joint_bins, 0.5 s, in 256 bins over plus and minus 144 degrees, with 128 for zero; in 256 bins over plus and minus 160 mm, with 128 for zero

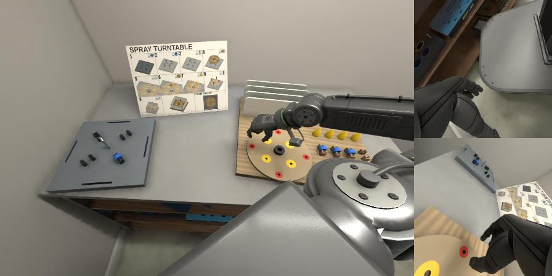R joints 73 113 -96 133 83 -32 -19, 328 -388 914, 8 -13 -99, 81 58 -1, 21, tips 13 16 105, 12 62 105, 6 36 62, -8 34 55, -18 33 50. L joints 13 35 -106 61 -12 -19 64, 110 257 432, -30 35 -89, -57 68 46, 81, tips 13 10 103, 18 -89 104, 3 -90 105, -11 -90 102, -24 -88 86. Torso joints 713. Base. Head -32 52. Camera 114 -41 1376, 52 -33 -79, -53 -85 0

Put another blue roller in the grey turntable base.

137 139 122 115 151 117 90 64 128 128 128 128 128 128 128 128 128 128 128 128 128 128 128 128 128 128 129 128 128 128 255 128 128 128 128 128 128 128 128 128 128 128 128 128 128 128 127 128 128 128 128 128
